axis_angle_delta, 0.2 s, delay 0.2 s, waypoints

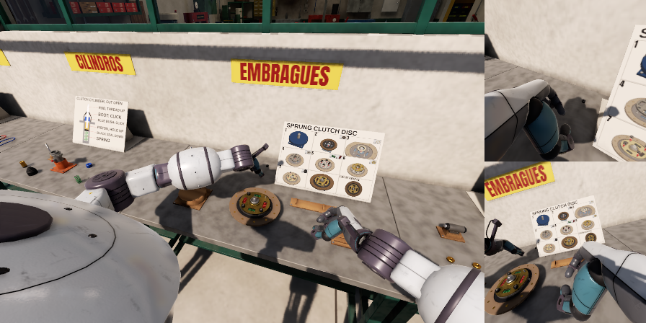R 625 -289 120, 27 65 -71, 92 -39 0, 8, tips 24 38 133, 26 78 136, 8 54 93. L 933 -45 72, 30 -43 -85, -78 -62 4, 12, tips 24 -36 133, 26 -81 135, 9 -55 93. Base. Camera 113 -175 704, 80 20 -57, 23 -97 -2

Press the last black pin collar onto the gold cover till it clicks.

right position: 0.0 0.0 0.0; rotation: -0.53 0.75 0.38 0.2; gripper: 0.8; thumb: 0.0 -0.1 0.0; index: 0.0 0.0 0.0; middle: 0.0 0.0 0.0
left position: 9.9 -1.1 -1.9; rotation: -0.86 -0.46 0.21 1.5; gripper: 1.2; thumb: 0.0 0.0 0.0; index: 0.0 0.0 0.0; middle: 0.0 0.0 0.0
base: 0.0 0.0 0.0
